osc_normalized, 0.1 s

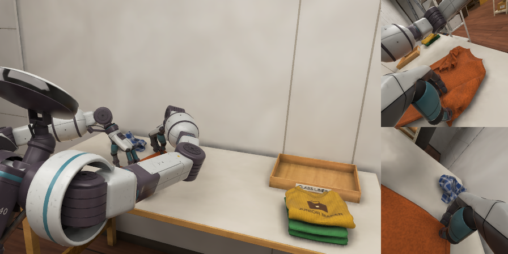R 993 57 823, 15 -4 -99, 27 96 0, 4, tips 22 44 153, 29 71 156, 6 67 155. L 725 100 829, 1 0 -100, 0 100 0, 44, tips 21 -26 153, 30 -90 154, 6 -90 155. Base. Camera -501 -771 1487, 87 38 -30, 41 -91 3

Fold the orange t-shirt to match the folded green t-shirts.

[0.000, 0.000, 0.000, 0.000, 0.000, 0.000, 1.00, 0.000, 0.007, 0.000, 0.000, -0.013, -0.001, 0.000, -0.014, 0.001, 0.000, 0.000, 0.000, 0.000, 0.000, 0.000, 0.26, 0.000, 0.000, 0.000, 0.000, 0.000, 0.000, 0.000, 0.000, 0.000, 0.000, 0.000, 0.000]
